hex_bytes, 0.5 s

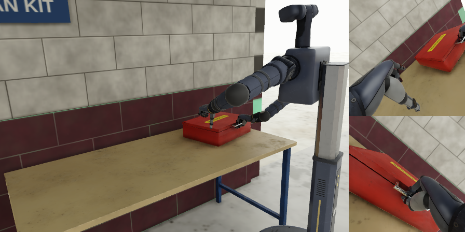R 421 602 1912, -40 83 38, -60 -55 58, 0, tips 14 45 123, 21 50 125, 3 44 123, -12 43 120, -27 49 109. L 170 443 1563, -13 90 42, 27 44 -86, 72, tips 15 12 123, 15 -105 124, 7 -44 74, -10 -40 67, -21 -39 60. Base. Camera 697, -1 25 97, 100 4 0

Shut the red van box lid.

7F57E3826800800800FFF80080080080080080080080080080080080080080080080080080080080080040C800800800800800800800800800800800800800800800800800800
